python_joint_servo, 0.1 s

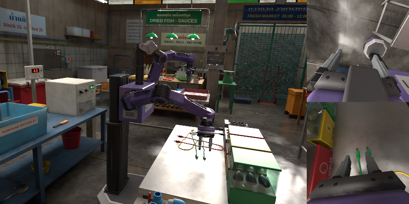R joints 117 34 45 90 46 114 98, 558 -348 853, 3 -67 -74, -100 -4 -1, 44. L joints 167 -14 -52 98 50 -103 -20, 364 460 1112, 0 0 -100, 0 -100 0, 94. Torso joints 630. Base. Camera 539 -1496 1357, -24 95 -22, 97 25 5
right.servo_j([2.049, 0.588, 0.793, 1.572, 0.799, 1.988, 1.716])
right.gripper.move(0.044)
left.servo_j([2.922, -0.239, -0.900, 1.712, 0.878, -1.789, -0.352])
left.gripper.move(0.094)
torso.move(0.630)
base.move(0.000, 0.000, 0.000)

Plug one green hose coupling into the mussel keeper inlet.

right.servo_j([2.032, 0.600, 0.786, 1.568, 0.791, 1.963, 1.713])
right.gripper.move(0.029)
